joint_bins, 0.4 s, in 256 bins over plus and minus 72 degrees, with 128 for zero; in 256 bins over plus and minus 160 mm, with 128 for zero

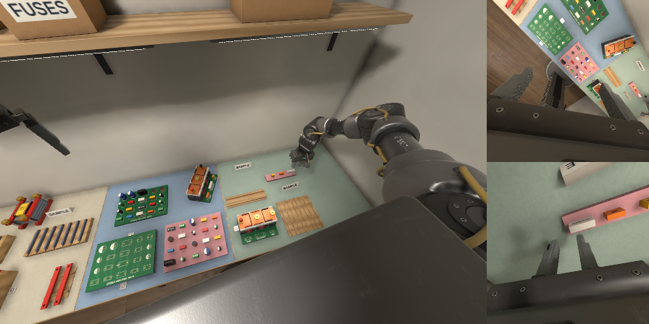R joints 72 48 -115 66 -46 1 123, 534 -496 65, 9 -2 -100, 18 98 0, 30. L joints 152 36 -129 120 -70 42 -166, 420 290 558, 0 0 -100, 50 -87 0, 110. Torso joints 927. Base. Head -20 52. Camera 121 -26 796, 58 -21 -79, -34 -94 0

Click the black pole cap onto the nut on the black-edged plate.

122 120 128 96 131 145 127 69 128 128 128 128 128 128 128 255 128 128 128 128 128 128
